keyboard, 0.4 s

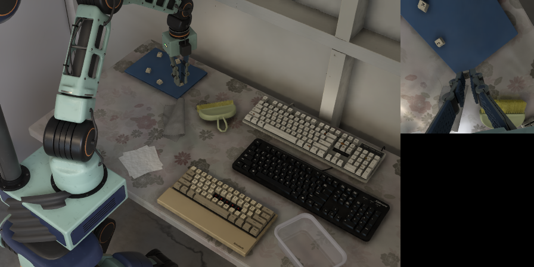R -61 1262 1508, 0 100 1, 88 0 48, 12. Base. Camera 1332, 0 71 70, 100 0 0

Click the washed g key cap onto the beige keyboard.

> d24 r7 s103 e16 x12
